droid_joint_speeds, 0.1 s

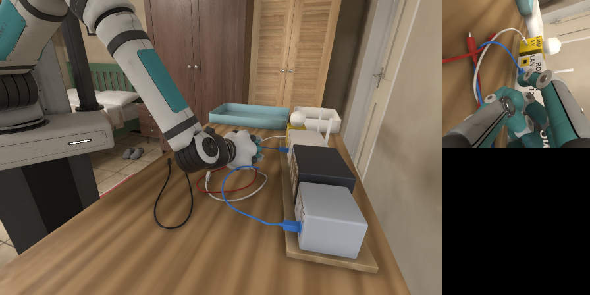R joints -37 46 101 99 65 -75, 421 554 909, -26 92 -29, 89 34 31, 24, tips 0 32 89, 16 -5 147, -3 -11 124, 8 -14 107, -16 -5 147. Torso joints 620. Base. Camera 833 140 1162, -75 52 -40, 57 82 1

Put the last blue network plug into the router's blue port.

[0.14, -0.08, -0.01, -0.54, 0.15, -0.40, 0.80, 0.000, 0.000, 0.000, 0.000, 0.000, 0.000, 0.000, 0.000, 0.000, 0.000, 0.000, 0.000, 0.000, 0.000, 0.000, 0.000, 0.000, 0.000, 0.00]
